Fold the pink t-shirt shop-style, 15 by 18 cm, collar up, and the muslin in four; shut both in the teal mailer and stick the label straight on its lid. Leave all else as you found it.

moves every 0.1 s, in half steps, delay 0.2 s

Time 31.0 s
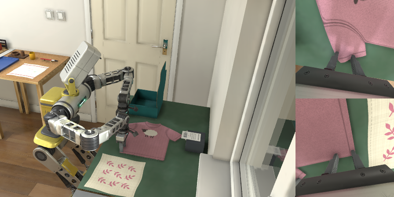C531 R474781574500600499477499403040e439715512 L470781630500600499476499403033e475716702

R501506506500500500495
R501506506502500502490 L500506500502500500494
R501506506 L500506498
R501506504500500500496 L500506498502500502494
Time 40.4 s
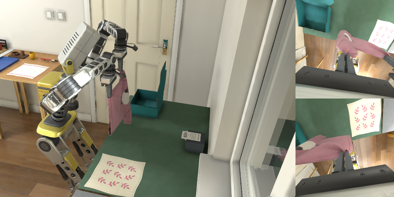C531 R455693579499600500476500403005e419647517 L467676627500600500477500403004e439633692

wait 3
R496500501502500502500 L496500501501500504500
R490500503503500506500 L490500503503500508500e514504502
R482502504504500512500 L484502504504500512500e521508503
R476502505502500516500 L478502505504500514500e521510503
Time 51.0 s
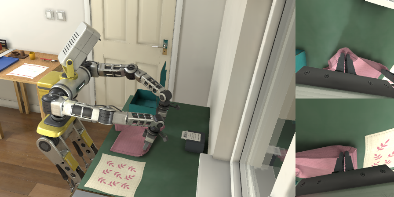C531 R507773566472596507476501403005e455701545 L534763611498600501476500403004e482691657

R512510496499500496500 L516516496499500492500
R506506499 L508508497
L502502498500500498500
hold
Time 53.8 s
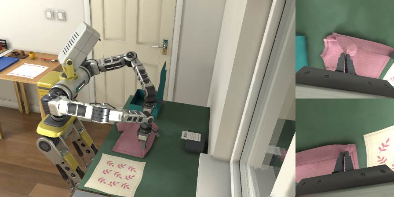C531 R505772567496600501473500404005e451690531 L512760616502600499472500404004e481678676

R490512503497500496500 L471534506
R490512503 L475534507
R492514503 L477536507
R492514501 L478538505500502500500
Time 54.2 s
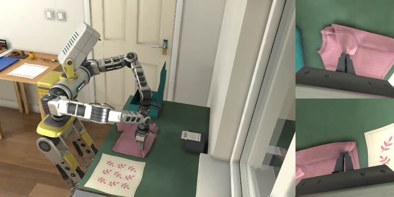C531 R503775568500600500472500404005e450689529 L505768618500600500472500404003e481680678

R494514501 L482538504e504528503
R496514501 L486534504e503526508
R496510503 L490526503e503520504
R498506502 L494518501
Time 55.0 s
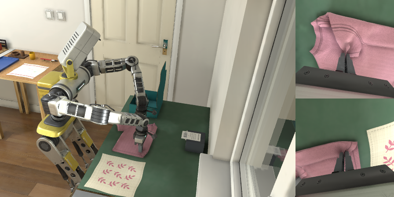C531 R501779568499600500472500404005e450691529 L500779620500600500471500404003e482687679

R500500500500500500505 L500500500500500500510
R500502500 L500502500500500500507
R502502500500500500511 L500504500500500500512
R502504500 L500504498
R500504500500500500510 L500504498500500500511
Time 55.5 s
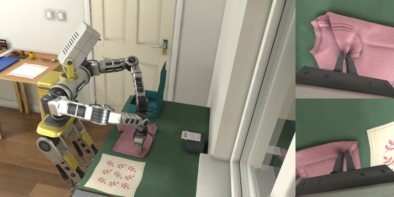C531 R501779568499600500472500404021e450691529 L500779620500600500471500404010e482687679

hold
R500500500500500500511 L500502500500500500510
R500500500
hold
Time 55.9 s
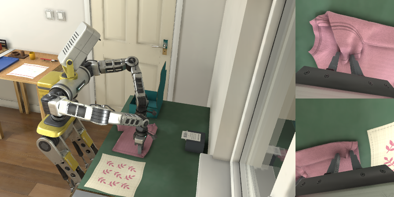C531 R501780568499600500472500404042e450691530 L500780619500600500471500404042e482688679

hold
R500486500 L498486500
R498472500 L498472500
R496456501 L498456500
R492450501 L494448503
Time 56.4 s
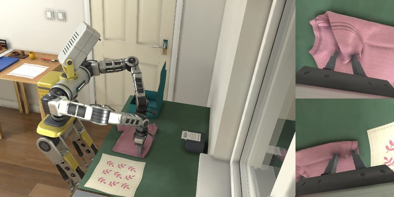C531 R501779568499600500472500404042e450691529 L500779619500600500471500404042e482687679

R482450504 L485450506
R469456506 L473456508e490468515
R447462509e479456477 L455462512e487466522
R427468514e475454475 L440470516e485470526
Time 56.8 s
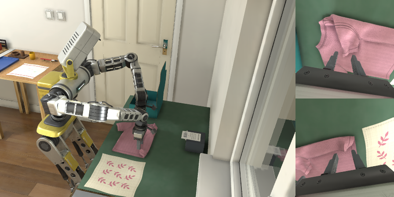C531 R499769569500600500472500404042e448685527 L498769620500600500471500404042e480682683

R419480517e475462475 L434480519e485478526
R419490517e477472479 L434490521e489484522
R423498516e482478484 L436498521e490488519
R427502516500500500500e486482488 L436502519
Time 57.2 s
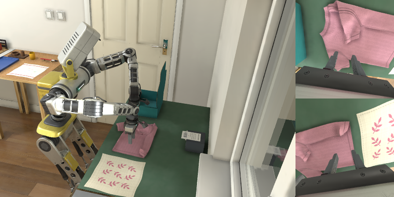C531 R485762572500600500472500404042e443676522 L486762623501600500471500404042e478675688

R435508513e489486489 L442506518
R443510512 L450508517
R457512510 L461512513500500502500
R471508508502502500500 L473510510
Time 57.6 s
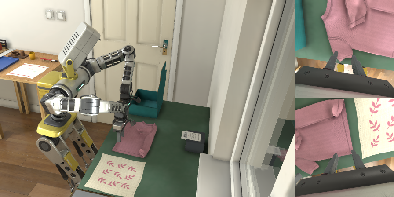C531 R469762575500600500472500404042e440672519 L473762627501600500471500404042e476673691

R484506504 L486506504
R494502501500500500500
L500500500
hold
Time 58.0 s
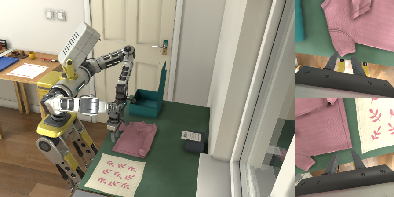C531 R462764576501600501471501404042e440671519 L467764630500600500471500404042e476674692

R500500500500500500497
R502500500500504500500 L500500500500506500500
R502500498500510500500 L500500500500510500497
R502500498500518500500 L500500500500518500500
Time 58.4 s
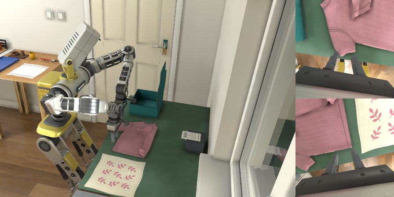C531 R462764576501600500471500404039e440671519 L467764630500600500471500404042e476674692

R499500496500524500500 L500500502500524500500
R501502496500530500500 L500502502500530500500
R501502496500532500500 L500504502500532500500
R501504496500534500497e501494504 L500504502500534500500
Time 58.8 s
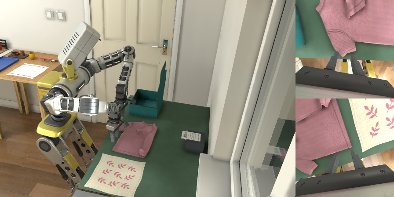C531 R462764576501600500457500410039e440671519 L467764630500600500457500410039e476674692

R499504496500534500500 L500504502500534500500
R501504496500534500500 L500504502500534500500
R501504496500534500500 L502506502500534500500e500498498
R501506496500534500500 L502506502500534500500
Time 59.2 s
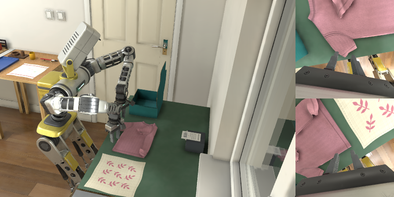C531 R463765575501600500436500423036e439670519 L467765630500600500436500423039e476675693

R499506496500534500500 L500506500500534500500
R500508498500534500497 L500508502500534500500
R500508498500534500500 L500508502500534500500
R502510498500534500500 L500510502500534500500e503514504
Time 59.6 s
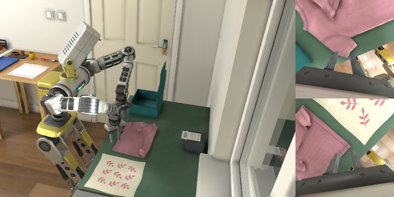C531 R463766574501600500418500442035e439671519 L467766630500600500418500442039e476675693

R502510498500534500500 L500510502500534500497
R502510498500534500500e501510494 L500510502500534500500
R501510496500534500497e501520490 L500510502500534500500
R501512496500534500500 L500512502502534500500e504516501
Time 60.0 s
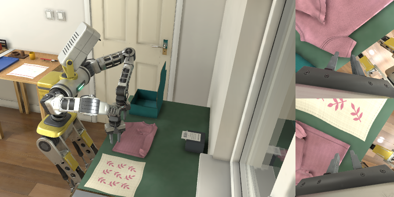C531 R463768574500600500406500465033e440672519 L467768631500600500406500465036e476678693

R502512498500534500500 L501512504500534500500e502528512
R502512498500534500500 L503514504500534500500e503522506
R500514498500534500500e503522496 L500514502500534500500
R500518498500534500500 L500518502500534498500
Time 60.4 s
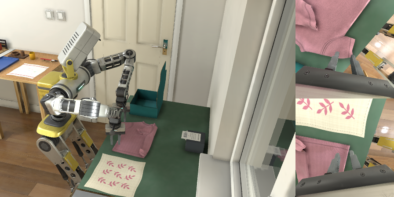C531 R463771573500600500401500490030e440675518 L467771632499600500400499490036e477681694

R502522498500534500500 L500520502500532500500
R502526498500530500500e503528496 L500524502500530500500e504524501
R502528498500526500497e503538490 L500526502500526500500e503534506
R500524498500520500497e501532492 L500522502500520500500e503526506
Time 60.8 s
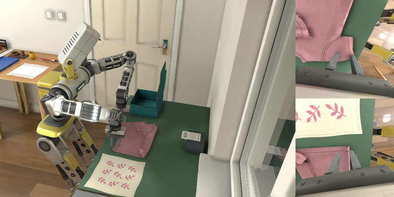C531 R464775572500600500401500515030e441679517 L468775632500600500401500515036e478683693

R500518500500514500500 L502516502500514500500
hold
L500502500500502500497
hold
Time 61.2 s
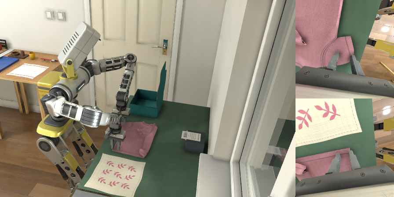C531 R464780572500600500404500528027e442685516 L468779632500600500404500528036e478689694

hold
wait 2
R500502500 L500502500
R500504500 L500504500
R500506500 L500506500
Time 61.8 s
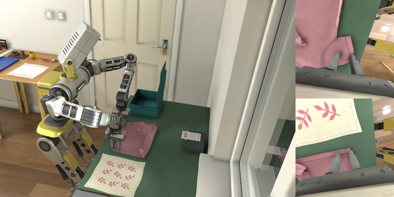C531 R464780572500600500404500528027e442685516 L468779632500600500404500529033e478689694

R500508500 L500506500
R500508500 L500506500
R500506500 L500506500
R500506500 L500506500
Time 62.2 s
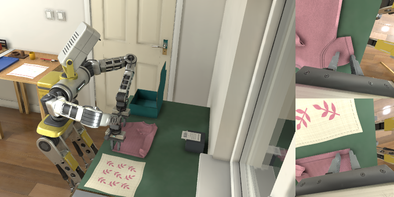C531 R464781572500600500404500528027e442686516 L468781632500600500404500529033e478689694

L500506500
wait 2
R500506500500500500494 L502506500500500500493
R502506500 L504504499
R504506499500500502494 L506504499500500500492
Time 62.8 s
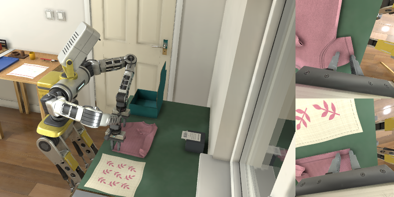C531 R464781572500600499404500528027e442686517 L468781632500600500404500529033e478690694

R506506499 L508504497
R504506499500500500495 L510504497500500500494
R506504497 L510506499
R506506497502500500497 L510504499500500500495
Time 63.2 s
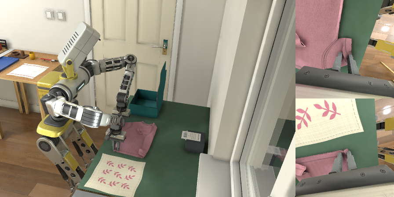C531 R464781572500600499404500528015e442686517 L468781632500600500404500529018e478690693

R508506497 L510506499
R506506497500500502495 L510506499500500498495
R506506497 L510504499
R506506497
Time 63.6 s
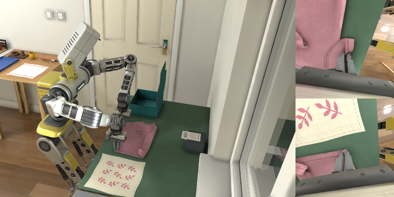C531 R465781572500600500404500528005e442686516 L470781632499600500404499529006e479690693

L506506499
hold
hold
hold
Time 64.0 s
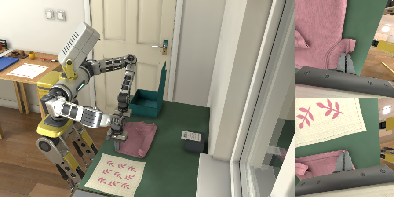C531 R466781572499600500404500528002e442686517 L470781631500600500404500529002e479690693

hold
R502502498 L504498499
R502498498 L504490499
R502492500 L506478499
R502488500500500498500 L506468499500498500500
R502484500 L508462499
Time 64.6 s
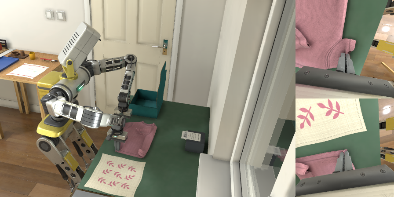C531 R466781571499600500404500528002e442686516 L471780631500600500404500529002e479689693

R504482499 L512460496
R504482499 L513460494
R504484497 L516462496
R508486497 L522464495
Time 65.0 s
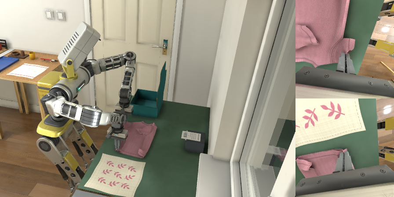C531 R467777571500600500404500528002e441684516 L473771631500600500404500528002e477685695

R512486496 L527466492
R514486496 L533468490
R516488496 L537472489e499482492
R516492496 L537482491
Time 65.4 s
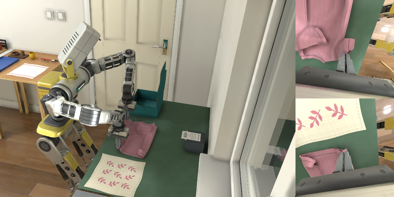C531 R469774571500600500404500529002e441683515 L478764629500600500404500528002e476682696

R516496496 L537490489
R516500496 L539500489
R514504496 L541508489
R514506496 L543514488
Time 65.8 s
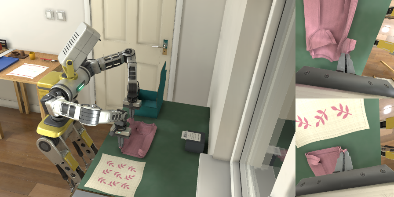C531 R472772570500600500404500529002e440682515 L486760627500600500404500528002e476679694

R514506496 L543516486
R513508494 L539518489
R511508494 L535522489
R508510497 L531526492
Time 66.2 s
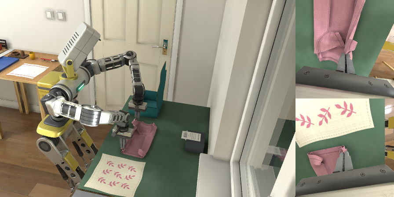C531 R475773569500600500404500528002e441683516 L495763624500600500404500528002e478682690

R508512499 L527528492e508512481
R508514499 L525532493e508516481
R506514497 L523536493e508520481
R504516497 L519536493e506520483
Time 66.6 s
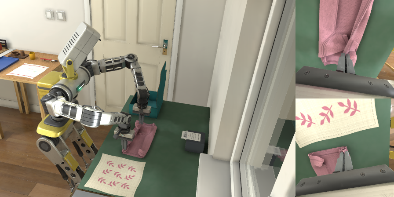C531 R477776568500600500404500529002e442685516 L502768622500600500404500528002e480686686

R504514499 L514534496
R502510500 L510526497
R502506500 L506518499
R500506498 L504510499
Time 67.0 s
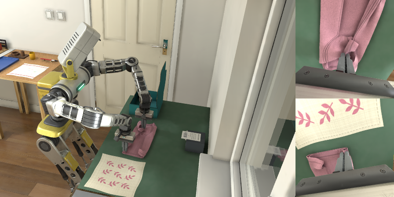C531 R478779568500600500404500528002e443687517 L505776621500600500404500528002e482690682

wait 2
R500500500
hold
L499500504
L495500509
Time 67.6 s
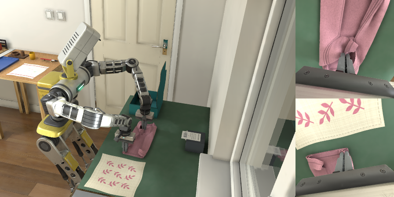C531 R478779568500600500404500528002e443688517 L506778621500600500404500528002e482692681

L494502513
L494502515
L496502513
L497500510
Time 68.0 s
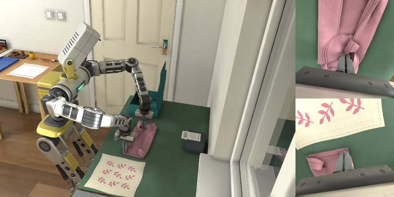C531 R478779568500600500404500528002e443688517 L505778623500600500404500528002e482691683

hold
L498500502
hold
hold
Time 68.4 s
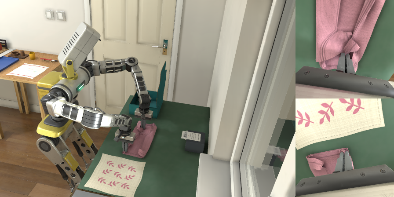C531 R478779568500600500404500528002e443688517 L504778625500600500404500528002e481691685

R502506500500500500510 L506504499500500500510
R506510499500500500518 L510506499500500500523
R510508499 L512504496
R510502497500500500512 L513500494500502500515
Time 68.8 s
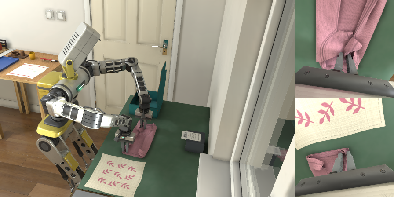C531 R478780568500600500404500528020e443688517 L505778625500600500404500528024e481691685

R511502494 L515500494
R514500496 L513500494
L510498497
hold
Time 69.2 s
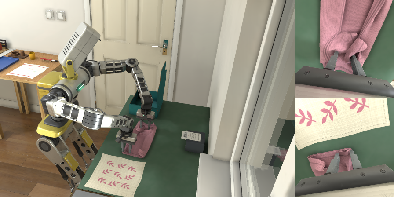C531 R480781567500600500404500529032e443689517 L508779624500600500404500529040e482692683

hold
hold
R504490497 L504490499
R506478497 L506478499
R506464499e493476495 L506462499
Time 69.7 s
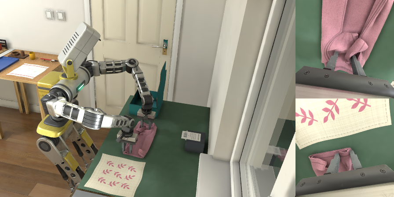C531 R481780567500600500404500528032e443689518 L509778623500600500404500529040e482693683

R502456500e494472497 L502454500
R498448498e489468493 L494446501
R490448499500500500503e484470488 L483444506
R480448503e482468488 L465442513
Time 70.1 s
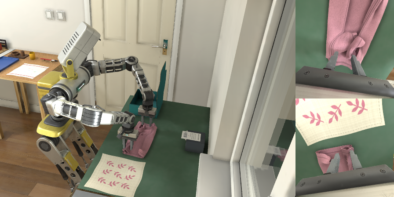C531 R482772567500600500404500529032e442685517 L510770623500600500404500529040e481689684

R472452504 L452446516e483462537
R468462504 L444458517e482466535
R468470504500500500503 L442468520e482474533
R466476504 L440476520e482482533
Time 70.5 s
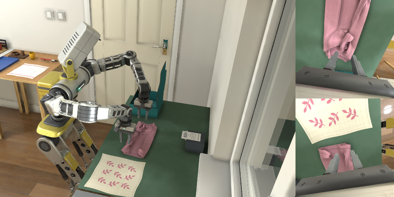C531 R477761567501600500404501528035e439678514 L502758626501600500404501529040e479682690

R465480507 L440480518e484488530
R466486504 L444484517e484488530
R470492504500500502500 L449490515500498502500e487490524
R476496503 L459496511e490494517
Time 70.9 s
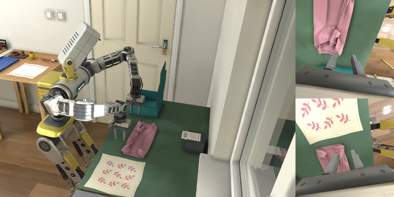C531 R470756568501600500404501529038e435674512 L489753630501600500404501529040e475677697

R482498502 L471500508e494498513
L485500506e495496509
R498500500 Le498498502
R500500500
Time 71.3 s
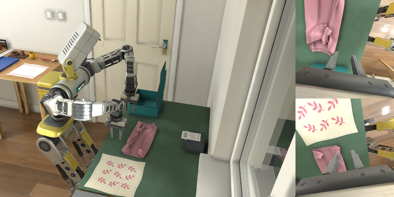C531 R465756569500600500404500528038e433672511 L481752632500600500404500528040e472676701

hold
L500500498
R504500499500496500500 L503502496
R508502499500488500500 L507506493500500498495
